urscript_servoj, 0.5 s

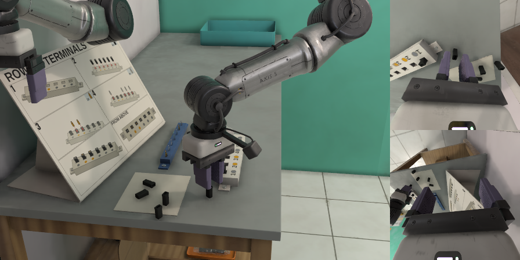R joints 22 -10 12 96 -15 -115 -14, 507 -246 265, 0 0 -100, 0 -100 0, 94. L joints 23 18 -66 79 30 -75 108, 382 77 46, 0 0 -100, 79 -62 0, 22. Torso joints 581. Camera 1155 193 519, -89 -16 -42, -17 99 -2
servoj([0.3817, -0.1675, 0.2097, 1.6738, -0.2551, -2.0092, -0.2466]) # right
rq_move(0) # right
servoj([0.4080, 0.3105, -1.1545, 1.3833, 0.5152, -1.3147, 1.8762]) # left
rq_move(196) # left
set_torso([0.581])

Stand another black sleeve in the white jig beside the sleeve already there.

servoj([0.4065, 0.2904, -1.1671, 1.3114, 0.5128, -1.2597, 1.8209]) # left
rq_move(255) # left
